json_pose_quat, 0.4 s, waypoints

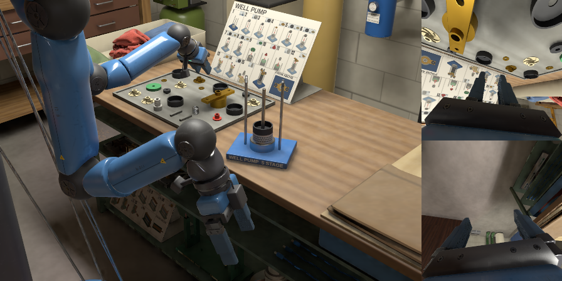R 293 -495 134, 24 -27 -93, 75 66 0, 94. L 661 378 117, 56 38 -74, -57 82 -1, 30. Base. Camera -105 -1170 794, 40 78 -49, 89 -46 -2
{"right": {"position": [0.293, -0.495, 0.134], "rotation": [0.169, 0.403, 0.896, -0.076], "gripper": 0.094}, "left": {"position": [0.661, 0.378, 0.117], "rotation": [0.347, -0.279, 0.889, 0.104], "gripper": 0.030}, "base": [0.000, 0.000, 0.000]}

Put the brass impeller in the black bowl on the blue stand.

{"left": {"position": [0.715, 0.519, 0.085], "rotation": [0.340, -0.278, 0.892, 0.107]}}
